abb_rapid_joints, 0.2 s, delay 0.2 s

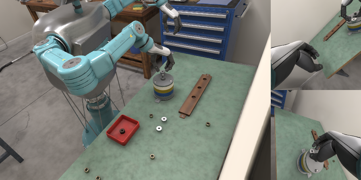R joints 108 32 -90 116 66 -71 60, 500 -44 119, 0 -1 -100, 88 47 0, 23, tips 15 29 124, 24 67 125, 6 67 125. L joints 119 67 -90 129 78 -74 52, 470 230 170, 0 0 -100, -97 25 0, 30, tips 15 -24 125, 23 -70 126, 6 -69 125. Torso joints 235. Base. Camera 722 -700 606, -38 66 -65, 91 39 -14
T_ROB_R: MoveAbsJ [108.3,32.5,-90.0,116.1,65.6,-71.2,60.4], vmax, fine, tool0;
T_ROB_R: g_MoveTo 23.0;
T_ROB_R: Set_thumb [15.1,28.6,123.9];
T_ROB_R: Set_index [24.0,66.6,125.2];
T_ROB_R: Set_middle [5.8,66.6,125.3];
T_ROB_L: MoveAbsJ [119.4,66.5,-90.5,129.3,77.8,-73.9,51.7], vmax, fine, tool0;
T_ROB_L: g_MoveTo 29.9;
T_ROB_L: Set_thumb [14.7,-24.4,124.6];
T_ROB_L: Set_index [23.4,-69.5,125.5];
T_ROB_L: Set_middle [6.2,-69.1,125.2];
Set_torso [234.7];
Set_base [0.0,0.0,0.0];

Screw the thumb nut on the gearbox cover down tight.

T_ROB_R: MoveAbsJ [102.0,35.3,-83.4,102.1,96.8,-60.0,-7.8], vmax, fine, tool0;
T_ROB_R: g_MoveTo 25.3;
T_ROB_R: Set_thumb [15.2,26.7,123.9];
T_ROB_R: Set_index [24.0,67.2,125.2];
T_ROB_R: Set_middle [6.8,67.2,125.3];
T_ROB_L: g_MoveTo 30.4;
T_ROB_L: Set_thumb [14.9,-24.5,124.7];
T_ROB_L: Set_index [23.4,-69.6,125.5];
T_ROB_L: Set_middle [6.1,-69.6,125.2];
Set_base [-0.1,-0.1,0.0];
